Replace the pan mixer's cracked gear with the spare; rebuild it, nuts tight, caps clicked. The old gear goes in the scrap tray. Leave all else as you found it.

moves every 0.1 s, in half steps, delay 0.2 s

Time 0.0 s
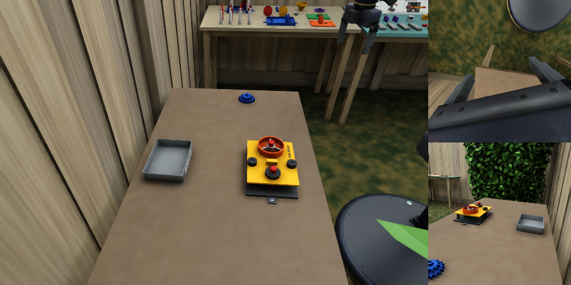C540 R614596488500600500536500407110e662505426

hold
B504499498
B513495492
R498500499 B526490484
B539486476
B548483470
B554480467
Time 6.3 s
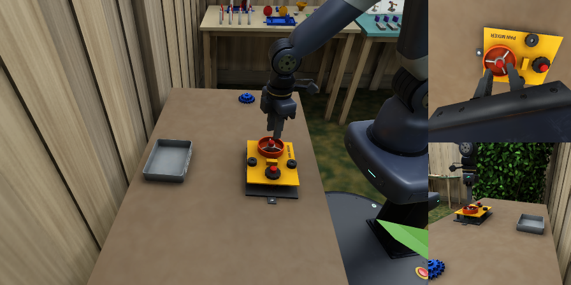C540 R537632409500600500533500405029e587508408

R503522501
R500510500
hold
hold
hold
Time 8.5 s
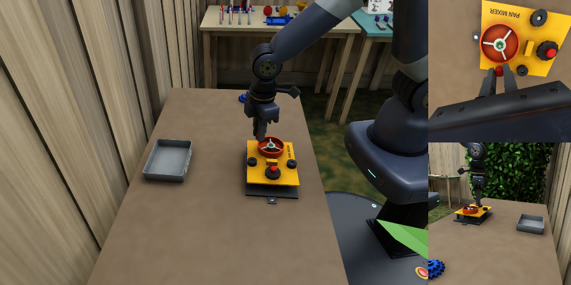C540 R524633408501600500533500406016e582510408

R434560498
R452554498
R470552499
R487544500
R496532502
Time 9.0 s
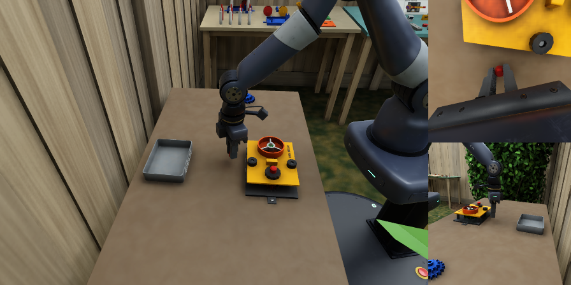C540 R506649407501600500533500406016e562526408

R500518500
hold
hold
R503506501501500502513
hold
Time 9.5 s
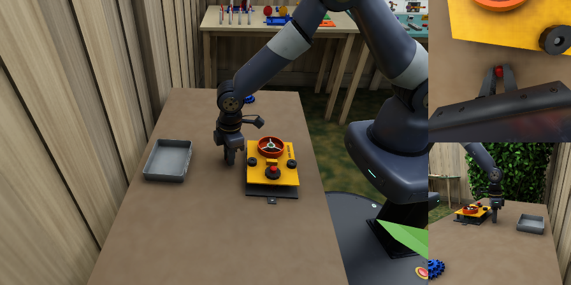C540 R505654408500600500533500406016e558531408

hold
R500500500
R502490499
R502474499
R504452500500498500505
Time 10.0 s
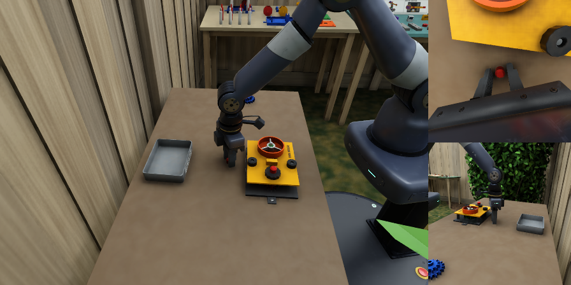C540 R505655408500600500533500406029e558530407

R513434500
R537428501500496500500
R566434502500494500500
R585442503500494500500
R597446504499494498500
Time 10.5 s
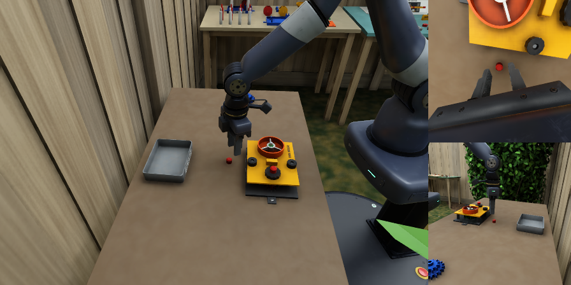C540 R513639408500600500536501407034e570518407

R594464503499494498500
R580492502500494500500
R556522500500494500500
R528542501
R507546501
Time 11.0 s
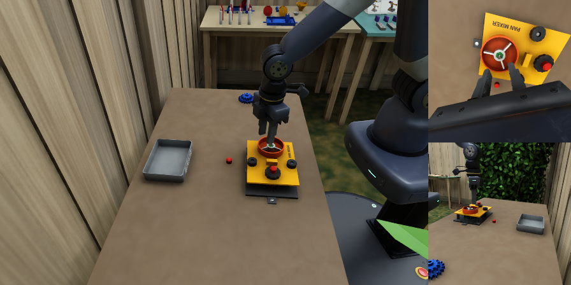C540 R533632408499600500541500409034e586508408

R500536500
R500522500
hold
hold
hold
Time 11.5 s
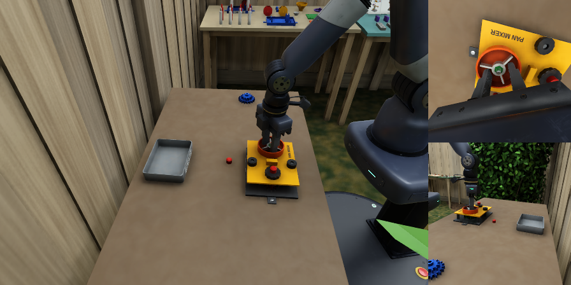C540 R535642408500600500542500409034e580512408

R501500502500500500465
hold
hold
R500498500
hold
hold
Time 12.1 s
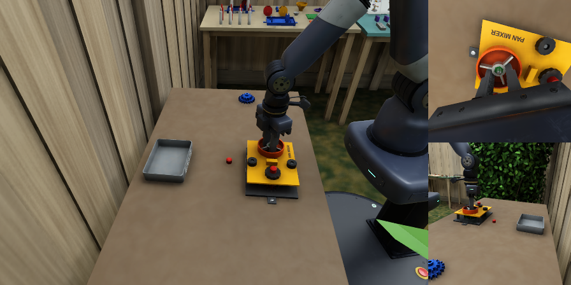C540 R535642408500600500542500409024e580512408

R500490500
R500474500
R501460502
R501450502
R510454515
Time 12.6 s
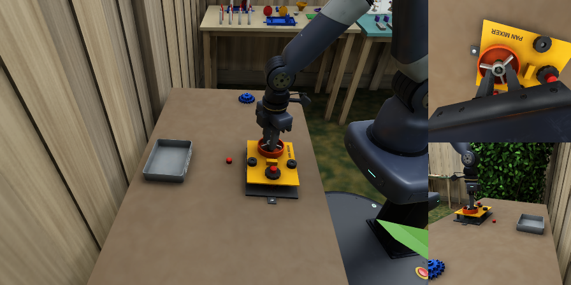C540 R535637408500600500542500409024e584509408

R526468538
R540494560
R547520575
R551538582
R550546580
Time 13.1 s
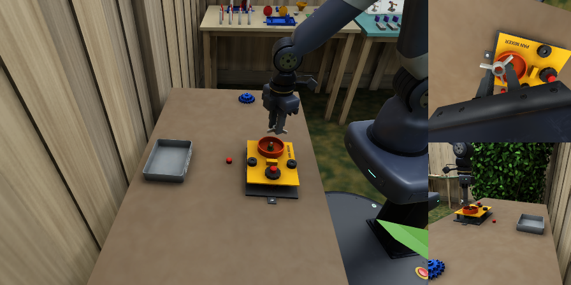C540 R541631418500600500542500409024e592506411

R543552566
R529560543
R516564523
R506558508
R501546502
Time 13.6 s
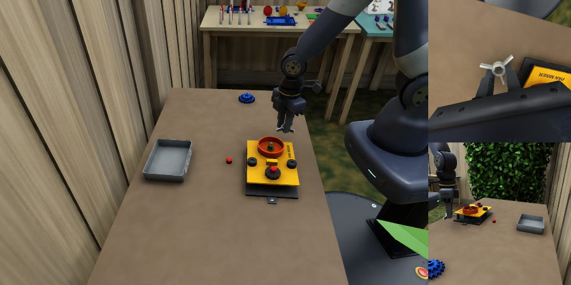C540 R551645434500600500542500409024e586510422

R500534500
R502520499
hold
hold
R502502499500500500511
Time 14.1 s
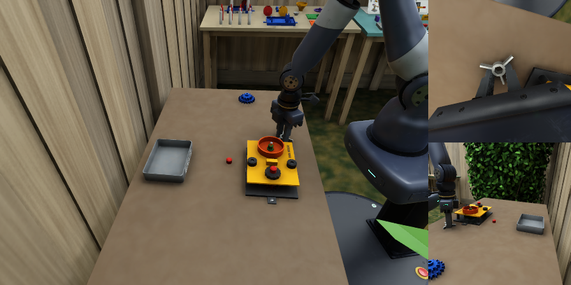C540 R552655435500600500542500409024e577516426

hold
hold
hold
R500496500
R500480500
R500464500500500500540
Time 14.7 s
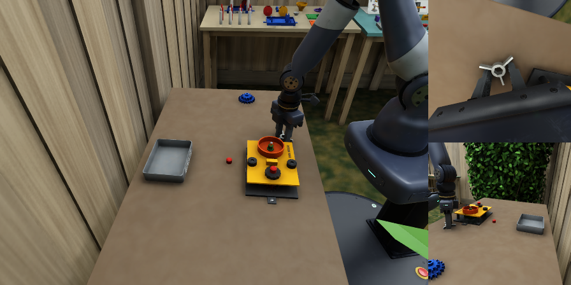C540 R552655435500600500542500409035e576516426

R500448500500500500540
R498438496500500500540
R487434480500498500540
R476438458500496500539
R464448440500494500500
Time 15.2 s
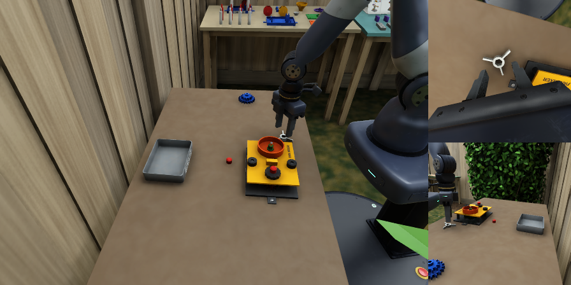C540 R552645435500600500542500409052e586510422

R457460430500494500500
R454468425497494499500
R455476426497492499500
R465504441
R477532460500496500500
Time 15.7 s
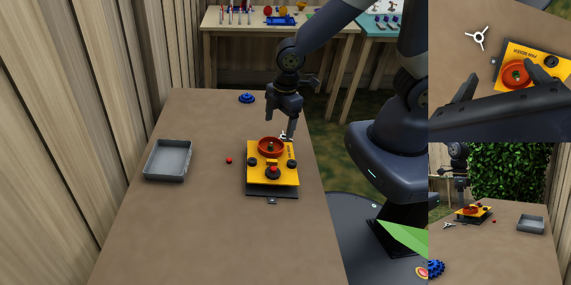C540 R542632418500600500546500411091e592506412

R488548481
R497550495
R502540499
R503528501
R501514502
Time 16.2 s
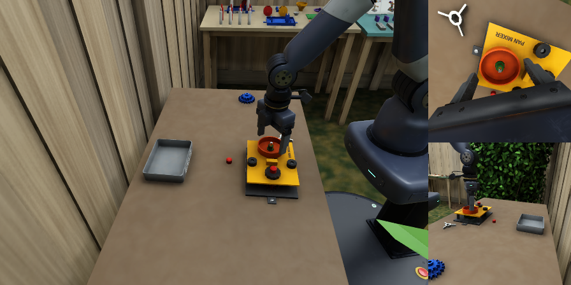C540 R537640409501600500549500413091e581511408

hold
hold
hold
R502500499500500500482
hold
hold
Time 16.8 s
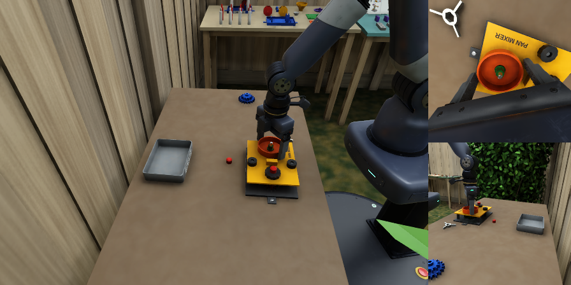C540 R536643409500600500549500413091e579512408

R501498502
hold
hold
R500490500
R500476500
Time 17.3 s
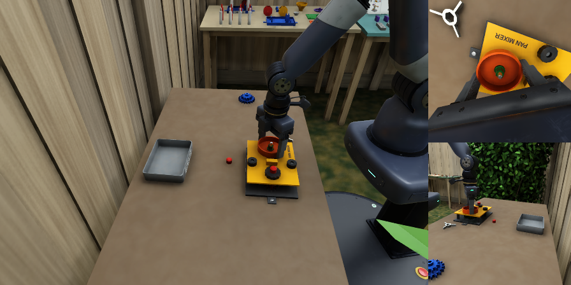C540 R536643409500600500549500413078e579512408

R500460500
R503450501
R492448506
R476454515
R456478525
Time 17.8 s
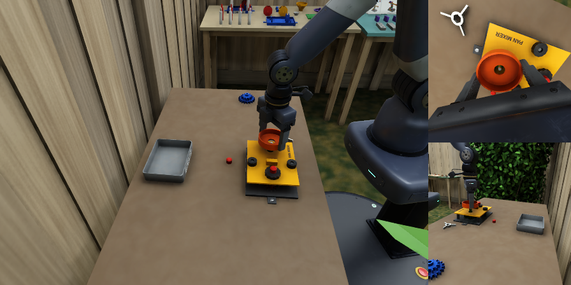C540 R536634409500600500549500413078e585509408

R435510536
R421534543
R418540547
R420540546499500503500
R418542547
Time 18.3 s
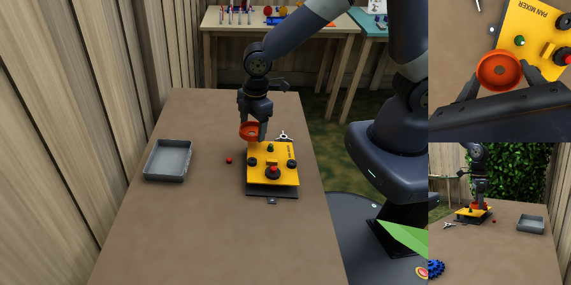C540 R518635419501600500549499413078e575515413

R424544541
R439544534
R455546526
R474546516
R490542507
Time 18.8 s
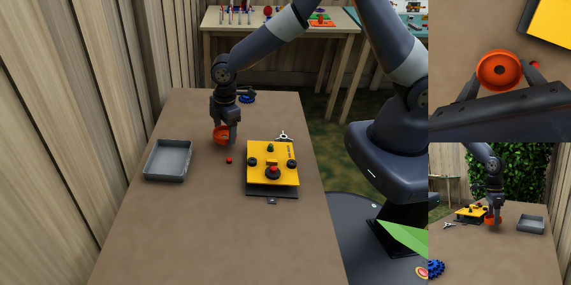C540 R501646428500600499549499413078e561528418

R499530503
R502516499
R502506499
hold
hold
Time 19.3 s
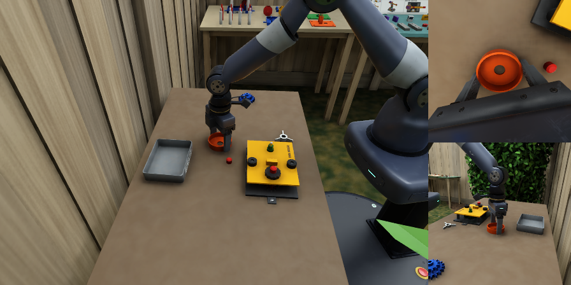C540 R498654430500600500549500413078e556535420

R504504498500500500514
hold
hold
hold
R503494501
R502476499
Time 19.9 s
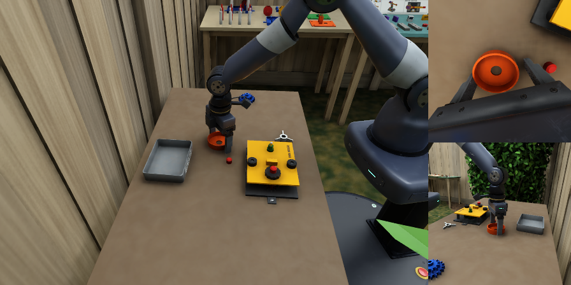C540 R498654429499600500549501413092e556535420

R503452496499498498460
R509434491500498500460
R524432472500496500460
R543444444500494500460
R559460422500494500460
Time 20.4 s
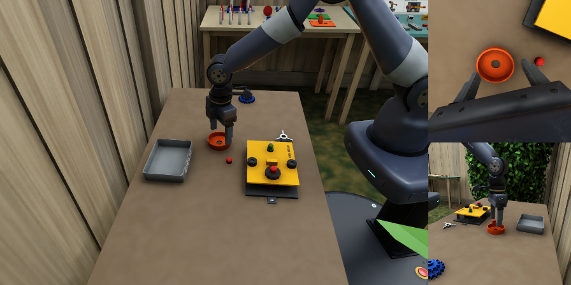C540 R499643428500600500550500414078e560529419

R566470414500492500466
R568474413499490498500
R566474414499490498500
R567474412498492501500
R567474412498492501500
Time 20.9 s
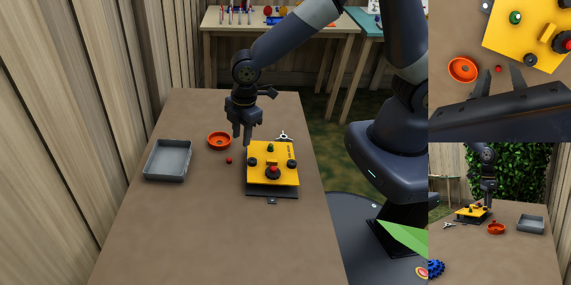C540 R516634407500600500557500418033e573516408

R563482418499492498500
R556496426499492498500
R543518444499494498500
R524540472500496500500
R507546492
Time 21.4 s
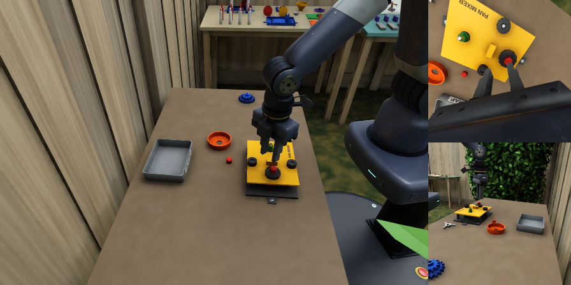C540 R533631384500600500563500422030e586509397

R502538499
R501522502
R501508502
hold
hold
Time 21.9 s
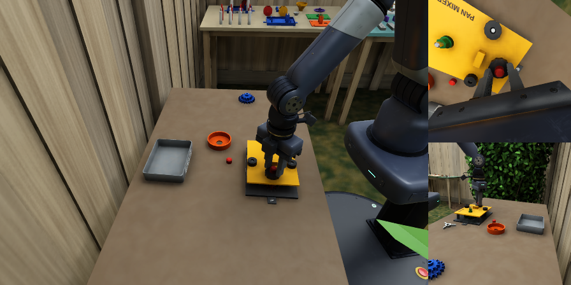C540 R534640383500600501564501423030e581512395

R501500502498500501470
hold
R501498502
hold
R500496500
R500482500
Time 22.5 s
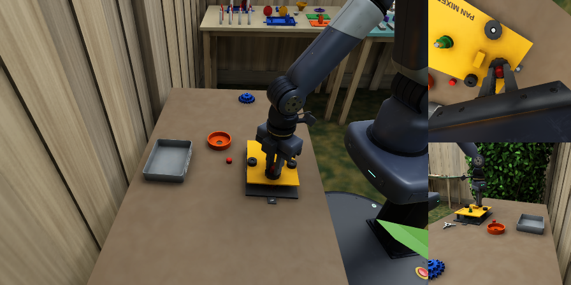C540 R534640383499600500564500423017e581512395

R500466500
R500452500500500500500
R498456496
R485478476
R472510454
R460540440
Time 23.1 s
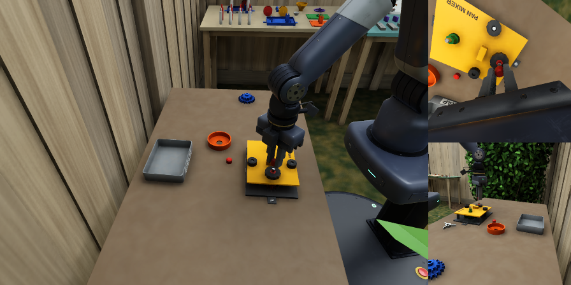C540 R533631382499600500564500423017e586509396

R457560434
R461566437
R465562446
R474556459
R484550474
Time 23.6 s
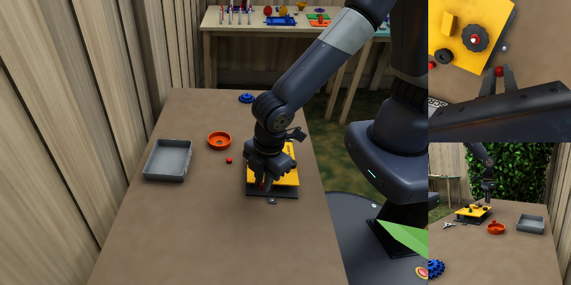C540 R524642367500600500564500423017e574519386

R493540486
R497528495
R500512500
hold
hold
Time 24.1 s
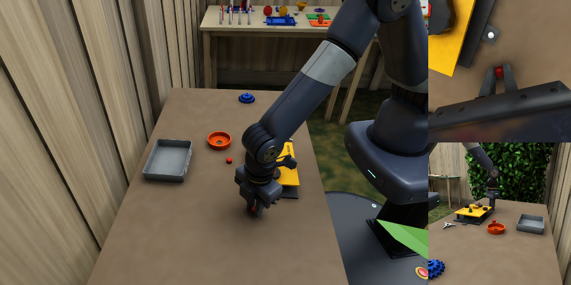C540 R519655360500600500564500423017e565528380

R501502502500498500513
hold
hold
hold
R501490502
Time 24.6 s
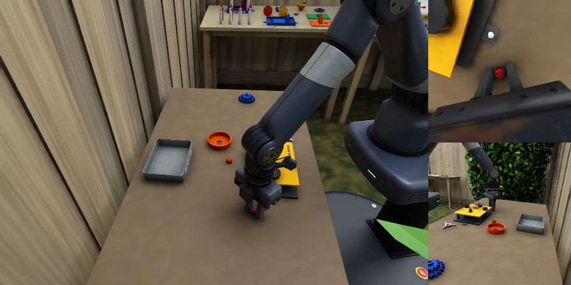C540 R519655360500600500564500423030e565529380

R501474502
R505454504500498500525
R507438510500496500500
R516432528500490500500
R531434551500484500500
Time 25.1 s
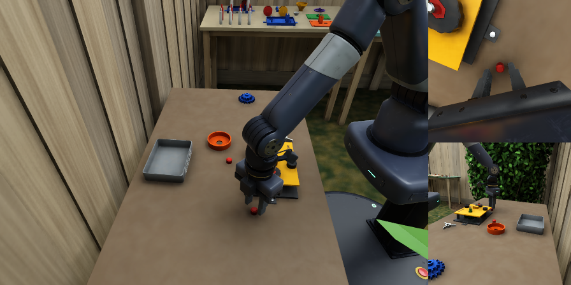C540 R520646360500600500565500424043e570523382

R545442569500480500500
R551448577500478500500
R546468571500478500500
R537500559499480498500
R525528539499486498500
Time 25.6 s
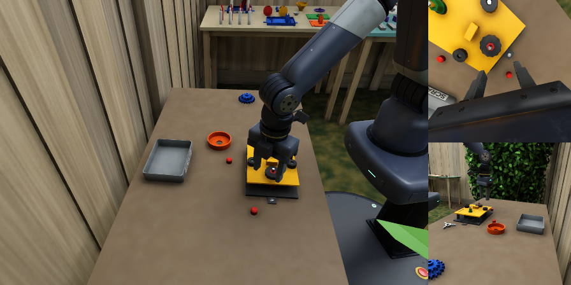C540 R531632377499600500578500437055e584510394

R513544520
R505544504
R501534502
R500518500
hold
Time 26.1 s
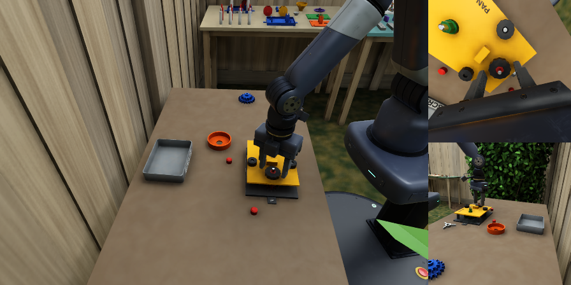C540 R534641382500600499582499442055e580512395

R500500500
hold
R501500502
R501500502501500502460
R501500502500500500460
R502498499500500500460
R501498502500500500460
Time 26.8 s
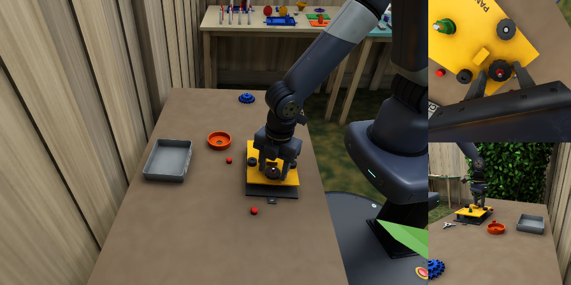C540 R534643383500600500582500442045e578514394

R501498502500500500490
R501500502500500500490
R500490500500500500490
R500474500
R500458500500502500500
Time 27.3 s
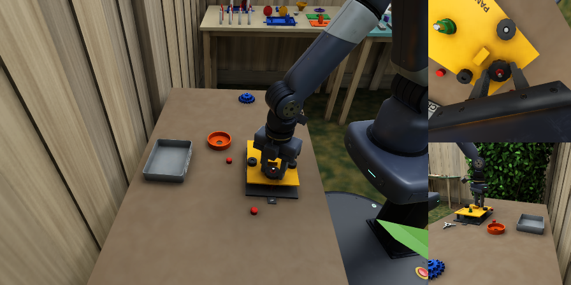C540 R534643383500600500582500442041e579513395

R501450502500504500500
R499456485500510500500
R495476455500520500500
R493506429500530500500
R491532417500536500500
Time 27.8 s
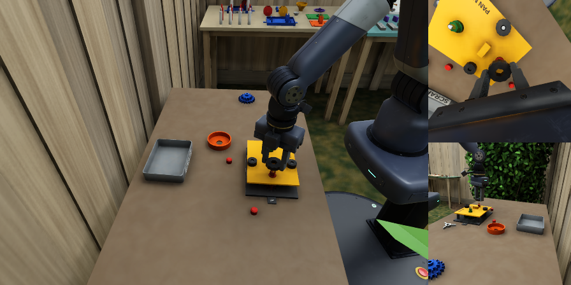C540 R533633381500600500579500439041e585509396

R489544413500540500500
R490548411500544500500
R491548417498546501500
R492546428498546501500
R493544443498544501500
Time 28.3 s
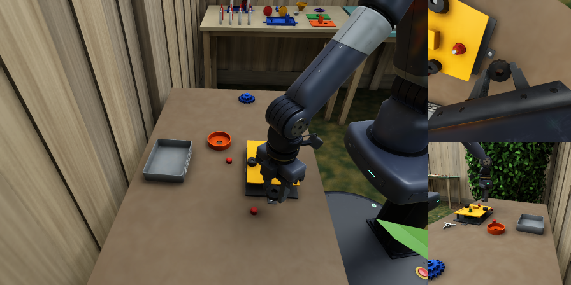C540 R531641359500600501554501416041e578517383

R496542462498542501500
R500538478498538501500
R499528489498532501500
R499516498500520500500
R501506502500510500500
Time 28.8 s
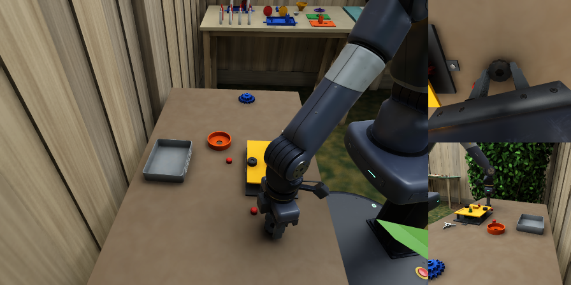C540 R529653345500600500517500401041e571526372

hold
hold
R501502502500498500514
hold
hold
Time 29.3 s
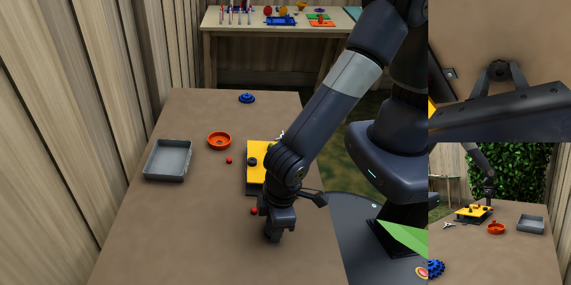C540 R529655345500600500507500400041e570528371

hold
R501496502
R501480502
R503460505500504500483
R509442518500518500500
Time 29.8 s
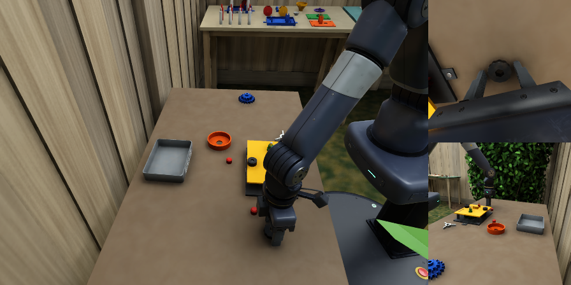C540 R529654345500600500508500400055e571527372

R517434536500536500500
R528444567500554500500
R538458591500566500500
R542468600500574500500
R546472602500582500500
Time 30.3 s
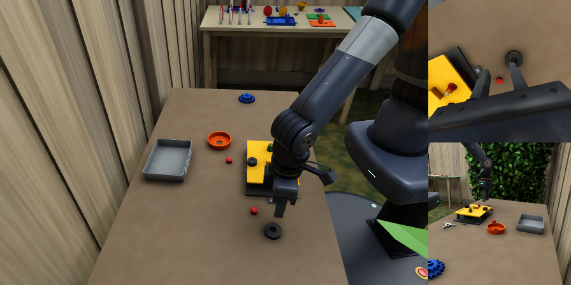C540 R535640358500600500470500405038e581515383

R546474602502582499500
R542476600502578499500
R540486594502572499500
R535502581500564500500
R521528550500542500500
